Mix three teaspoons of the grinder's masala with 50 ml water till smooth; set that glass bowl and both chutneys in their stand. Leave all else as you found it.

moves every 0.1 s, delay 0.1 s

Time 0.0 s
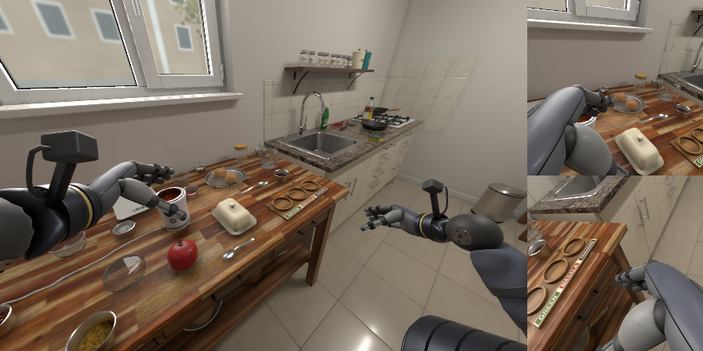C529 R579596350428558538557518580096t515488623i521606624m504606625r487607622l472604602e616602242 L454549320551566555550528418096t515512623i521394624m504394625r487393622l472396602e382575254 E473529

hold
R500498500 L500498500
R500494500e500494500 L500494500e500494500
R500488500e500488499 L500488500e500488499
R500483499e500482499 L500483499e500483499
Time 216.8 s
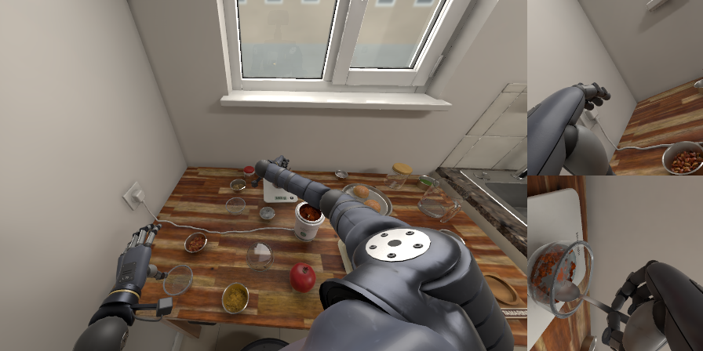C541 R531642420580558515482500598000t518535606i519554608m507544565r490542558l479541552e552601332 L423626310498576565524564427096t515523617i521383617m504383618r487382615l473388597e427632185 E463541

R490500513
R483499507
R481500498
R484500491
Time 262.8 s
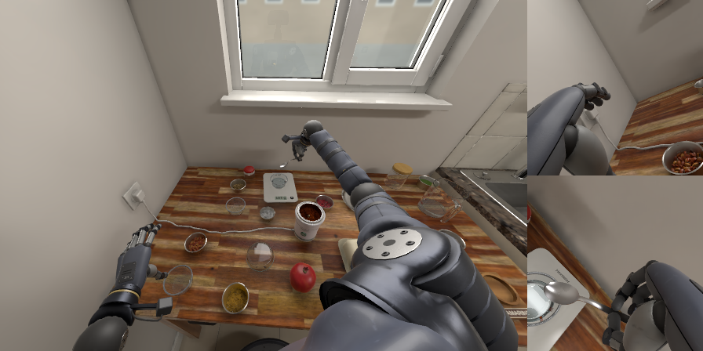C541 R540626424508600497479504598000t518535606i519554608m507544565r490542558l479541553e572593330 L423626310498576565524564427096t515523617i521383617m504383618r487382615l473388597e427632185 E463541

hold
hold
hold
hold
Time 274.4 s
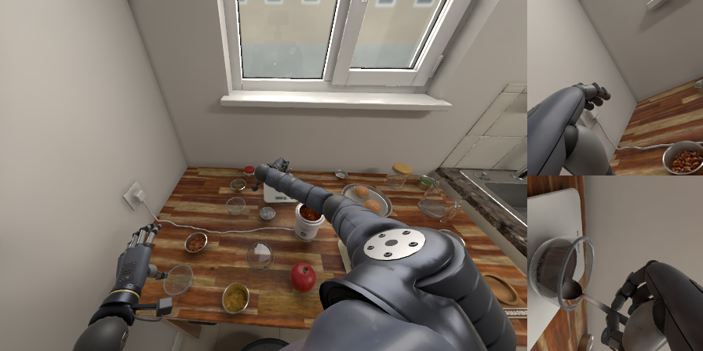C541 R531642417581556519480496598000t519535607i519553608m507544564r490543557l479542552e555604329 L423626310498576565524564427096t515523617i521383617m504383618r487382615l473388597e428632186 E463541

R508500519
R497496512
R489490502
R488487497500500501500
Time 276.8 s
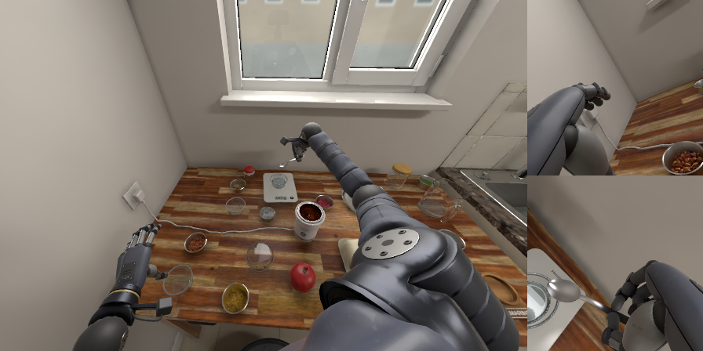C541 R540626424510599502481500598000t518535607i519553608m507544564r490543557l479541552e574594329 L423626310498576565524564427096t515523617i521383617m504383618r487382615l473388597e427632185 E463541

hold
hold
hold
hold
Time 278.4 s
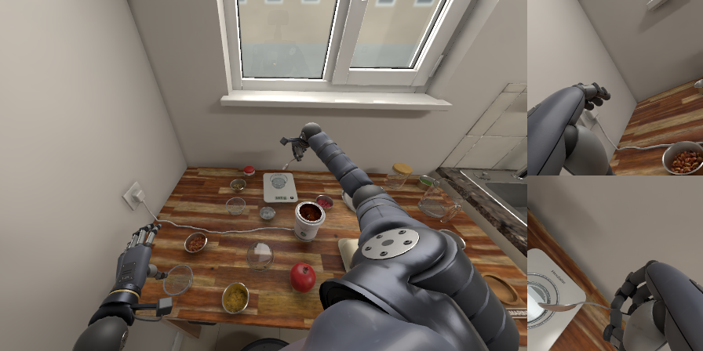C541 R540626424511599502481500598000t518539603i519553609m507544564r490543557l479541552e574594329 L423626310498576565524564427096t515523617i521383617m504383618r487382615l473388597e427632185 E463541

hold
hold
hold
hold
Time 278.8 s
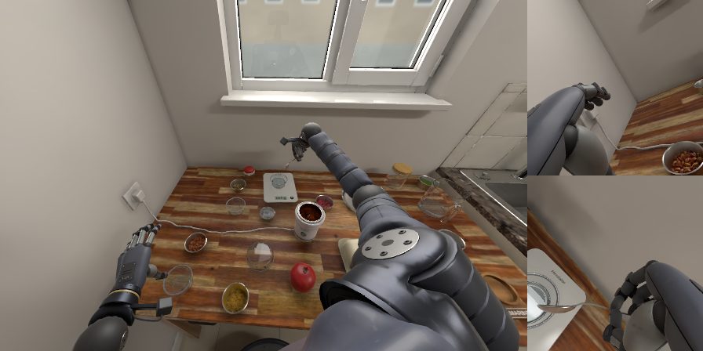C541 R540626424511599502481500598000t518538604i519553609m507544564r490543557l479541552e574594329 L423626310498576565524564427096t515523617i521383617m504383618r487382615l473388597e427632185 E463541

hold
hold
hold
Rt500500502i501494495
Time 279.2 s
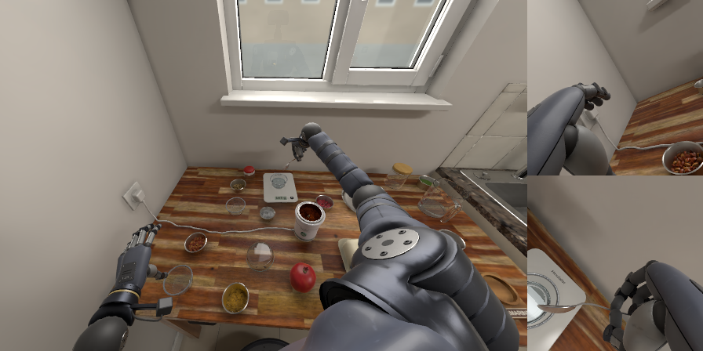C541 R540626424511599502481500598000t518538604i519553609m507544564r490543557l479541552e574594329 L423626310498576565524564427096t515523617i521383617m504383618r487382615l473388597e427632185 E463541

hold
hold
Rt500503500
Rt500504499i500497499
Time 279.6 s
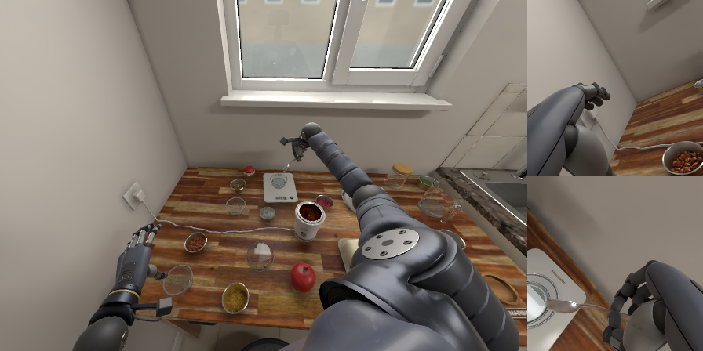C541 R540626424511599502481500598000t518537606i520550606m507544564r490543557l479541552e574594329 L423626310498576565524564427096t515523617i521383617m504383618r487382615l473388597e427632185 E463541

hold
hold
hold
hold
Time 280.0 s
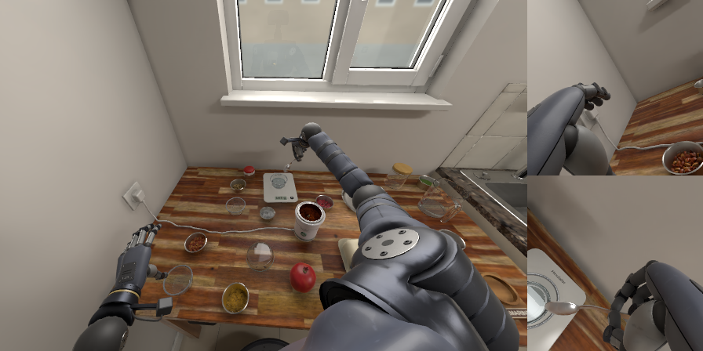C541 R540626424511599502481500598000t518537607i519551607m507544564r490543557l479541552e574594329 L423626310498576565524564427096t515523617i521383617m504383618r487382615l473388597e427632185 E463541

Rt501504498i501496498
hold
hold
hold
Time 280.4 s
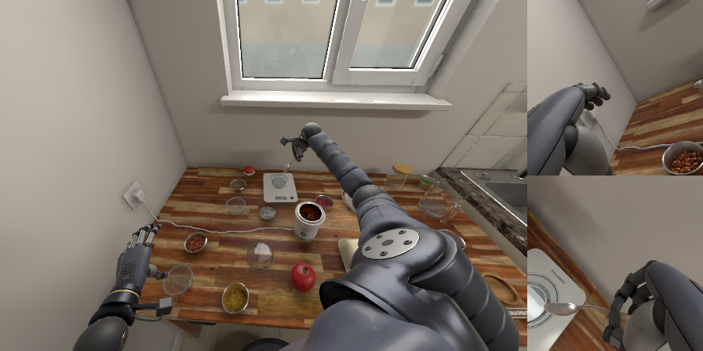C541 R540626424511599502481500598000t518537607i520550607m507544564r490543557l479541552e574594329 L423626310498576565524564427096t515523617i521383617m504383618r487382615l473388597e427632185 E463541

hold
hold
hold
hold
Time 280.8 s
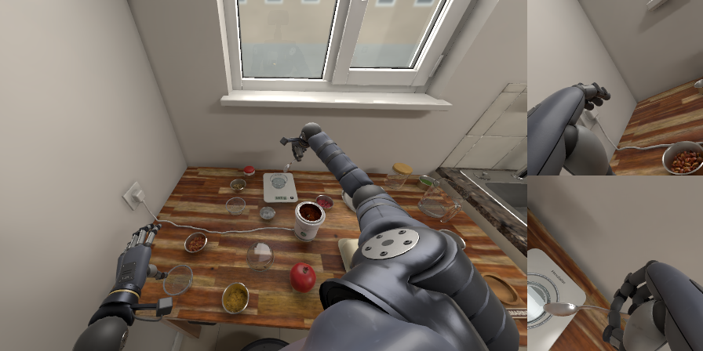C541 R540626424511599502481500598000t518537607i520550607m507544564r490543557l479541552e574594329 L423626310498576565524564427096t515523617i521383617m504383618r487382615l473388597e427632185 E463541

hold
hold
hold
hold
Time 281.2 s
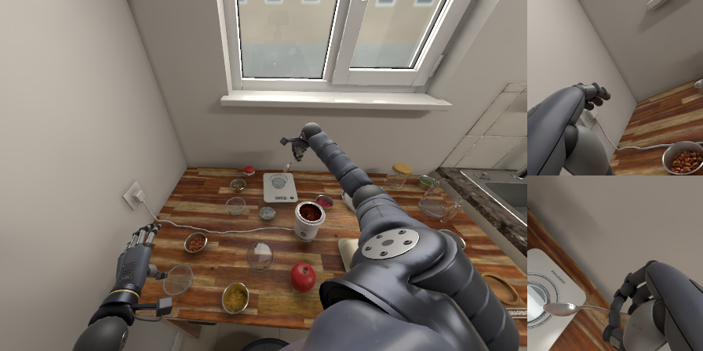C541 R540626424511599502481500598000t518537607i520550607m507544564r490543557l479541552e574594329 L423626310498576565524564427096t515523617i521383617m504383618r487382615l473388597e427632185 E463541

hold
hold
hold
Rt501505497
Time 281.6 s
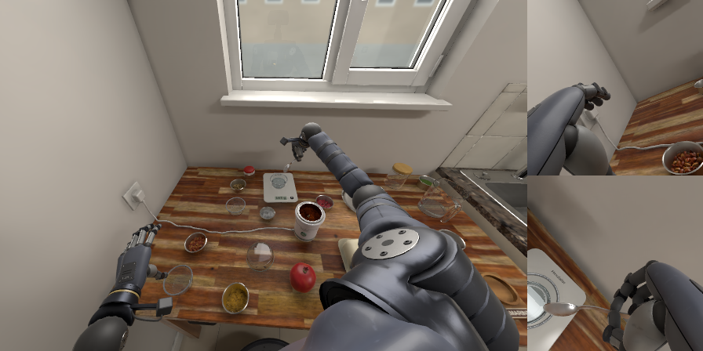C541 R540626424511599502481500598000t518537607i520550607m507544564r490543557l479541552e574594329 L423626310498576565524564427096t515523617i521383617m504383618r487382615l473388597e427632185 E463541

hold
hold
hold
hold
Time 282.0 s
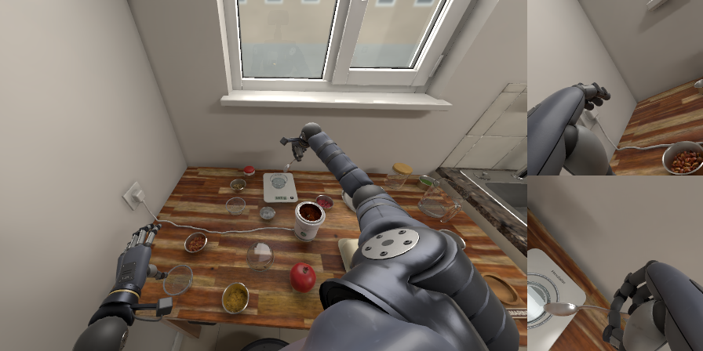C541 R540626424511599502481500598000t518537606i520550607m507544564r490543557l479541552e574594329 L423626310498576565524564427096t515523617i521383617m504383618r487382615l473388597e427632185 E463541

hold
hold
hold
hold
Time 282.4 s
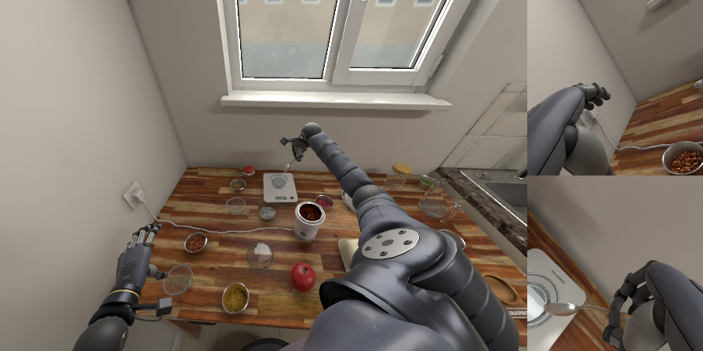C541 R540626424511599502481500598000t518537606i520550607m507544564r490543557l479541552e574594329 L423626310498576565524564427096t515523617i521383617m504383618r487382615l473388597e427632185 E463541

hold
hold
hold
hold
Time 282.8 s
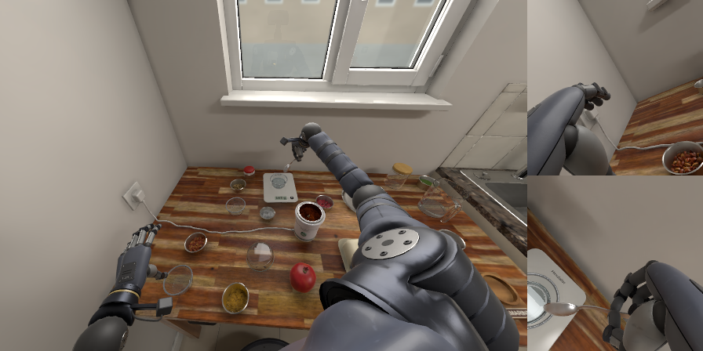C541 R540626424511599502481500598000t518537606i520550607m507544564r490543557l479541552e574594329 L423626310498576565524564427096t515523617i521383617m504383618r487382615l473388597e427632185 E463541

hold
hold
Ri500497499
hold
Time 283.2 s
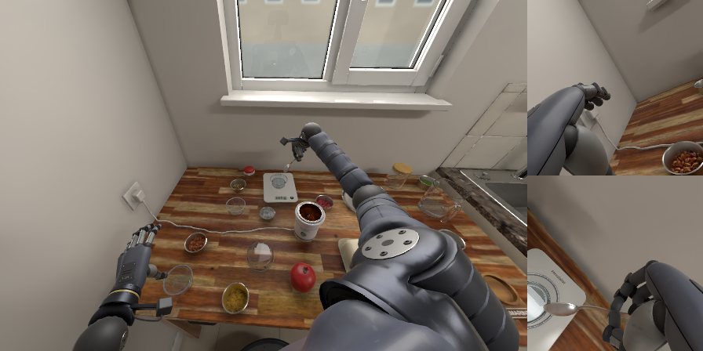C541 R540626424511599502481500598000t518537606i520550607m507544564r490543557l479541552e574594329 L423626310498576565524564427096t515523617i521383617m504383618r487382615l473388597e427632185 E463541

hold
hold
hold
hold
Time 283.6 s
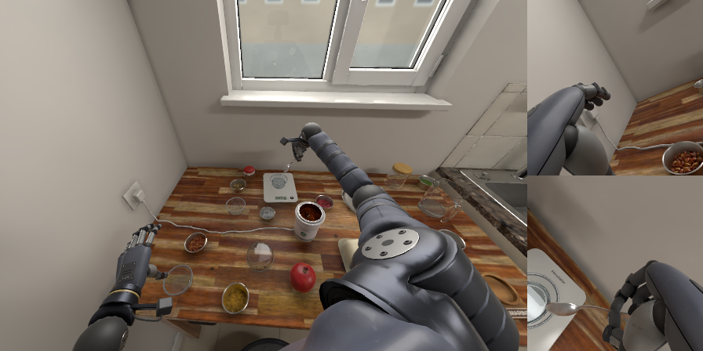C541 R540626424511599502481500598000t518538606i519551608m507544564r490543557l479541552e574594329 L423626310498576565524564427096t515523617i521383617m504383618r487382615l473388597e427632185 E463541

hold
hold
hold
hold
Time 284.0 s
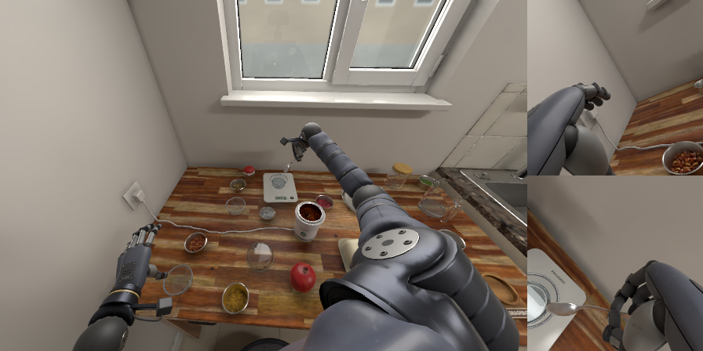C541 R540626424511599502481500598000t518538606i519551608m507544564r490543557l479541552e574594329 L423626310498576565524564427096t515523617i521383617m504383618r487382615l473388597e427632185 E463541

hold
hold
hold
hold
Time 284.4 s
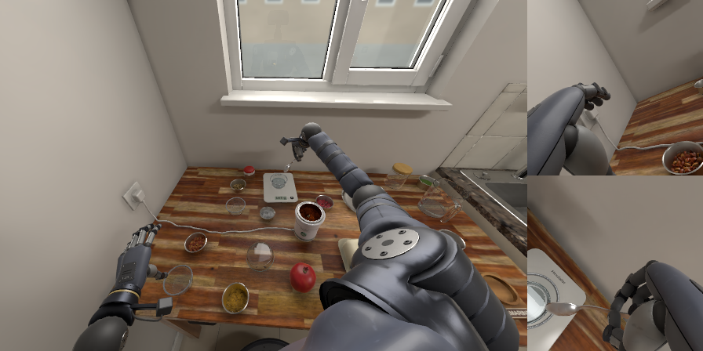C541 R540626424511599502481500598000t518538606i519551608m507544564r490543557l479541552e574594329 L423626310498576565524564427096t515523617i521383617m504383618r487382615l473388597e427632185 E463541

hold
hold
hold
hold
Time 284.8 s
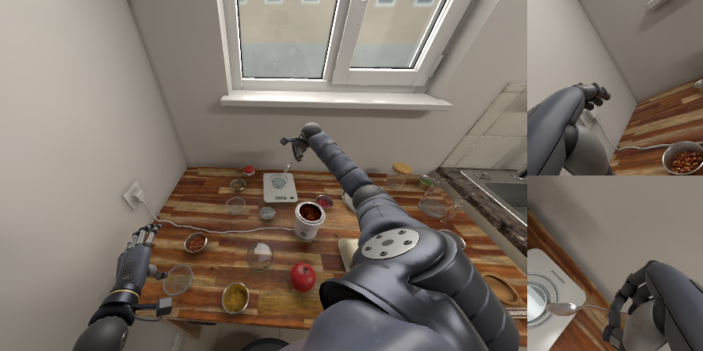C541 R540626424511599502481500598000t518538606i519551608m507544564r490543557l479541552e574594329 L423626310498576565524564427096t515523617i521383617m504383618r487382615l473388597e427632185 E463541

B500500498
B500500493
B500500486
B500500478
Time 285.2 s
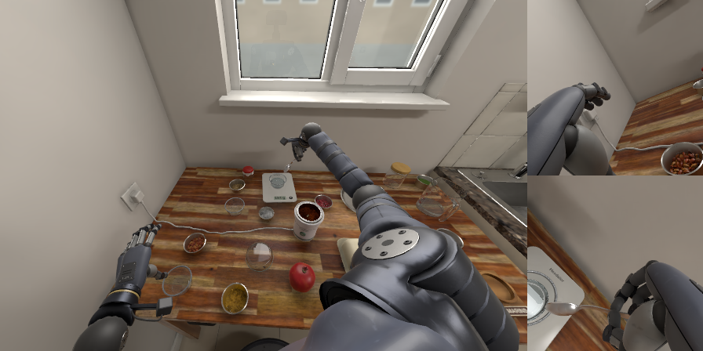C541 R540626424511599502481500598000t518538606i519551608m507544564r490543557l479541552e573594329 L423626310498576565524564427096t515523617i521383617m504383618r487382615l473388597e428632185 E463541

R502500500 B500500470
L501500500 B500500463
R502500500 B500500456
L501500500 B500500450
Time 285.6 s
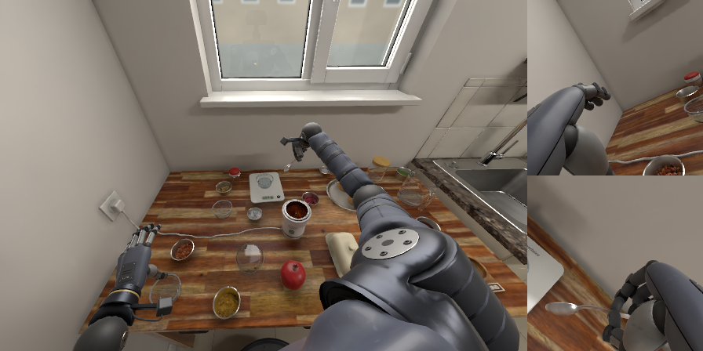C541 R540626424511599502481500598000t518538606i519551608m507544564r490543557l479541552e572594330 L423626310498576565524564427096t515523617i521383617m504383618r487382615l473388597e428632184 E463541

B500500444
R501500499500501501500 B500500439
B500500434
R501499500500500500500 L501499500 B500500430
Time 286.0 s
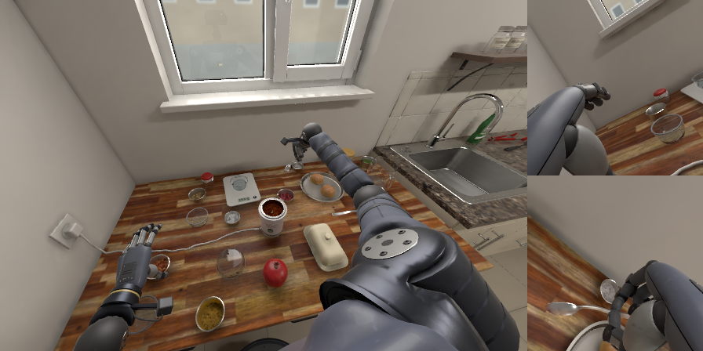C541 R540626424510599501482500598000t518538606i519551608m507544564r490543557l479541552e571594330 L423626310498576565524564427096t515523617i521383617m504383618r487382615l473388597e428632183 E463541

R501499500 B500500426
B500500422
L500500500 B500500419
B500500418
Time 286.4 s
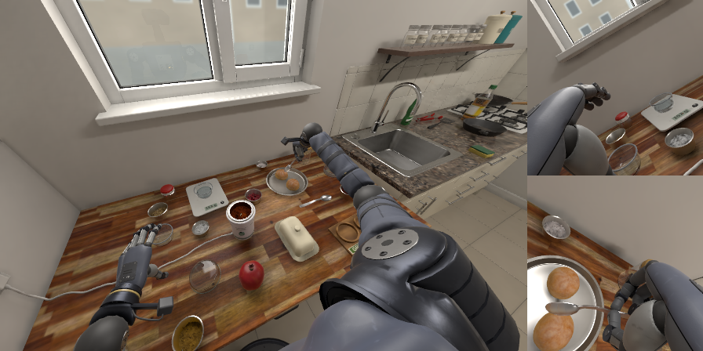C541 R541626424510599501482500598000t518538606i519551608m507544564r490543557l479541552e571594331 L423626310498576565524564427096t515523617i521383617m504383618r487382615l473388597e429632183 E463541

B500500417
B500500416
B500500415
B500500416
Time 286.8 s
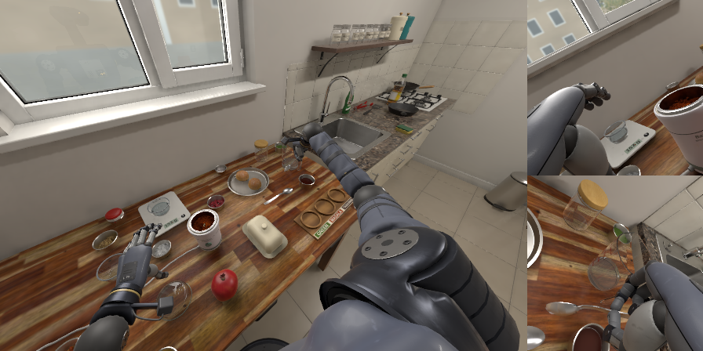C541 R541626424510599501482500598000t518538606i519551608m507544564r490543557l479541552e571594331 L423626310498576565524564427096t515523617i521383617m504383618r487382615l473388597e429632183 E463541

B500500418
B500500421
B500500424
B500500427
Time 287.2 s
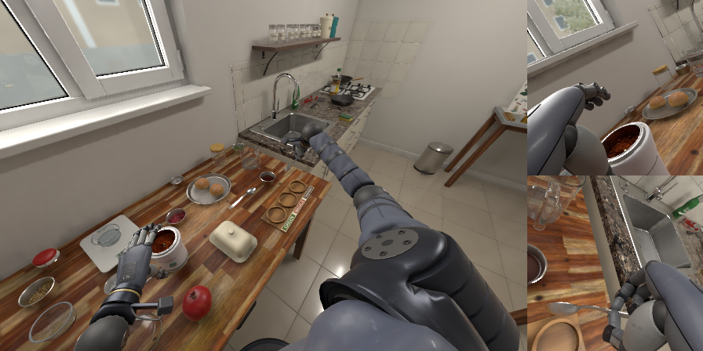C541 R541626424510599501482500598000t518538606i519551608m507544564r490543557l479541552e571594331 L423626310498576565524564427096t515523617i521383617m504383618r487382615l473388597e428632183 E463541

B500500431
B500500436
B500500441
B500500447
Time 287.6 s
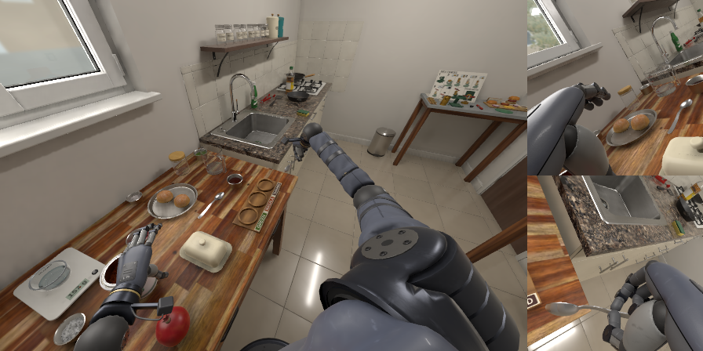C541 R540626424510599501482500598000t518538606i519551608m507544564r490543557l479541552e572594330 L423626310498576565524564427096t515523617i521383617m504383618r487382615l473388597e428632184 E463541

B500500453
R498500500 L499500499 B500500460
B500500466
B500500473
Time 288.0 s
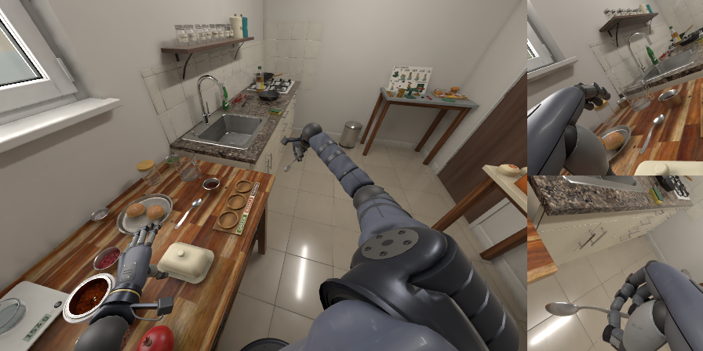C541 R540626424510599501482500598000t518538606i519551608m507544564r490543557l479541552e572594330 L423626310498576565524564427096t515523617i521383617m504383618r487382615l473388597e428632185 E463541

R499499499 B500500481
B500500489
R498499500 L499500499
hold
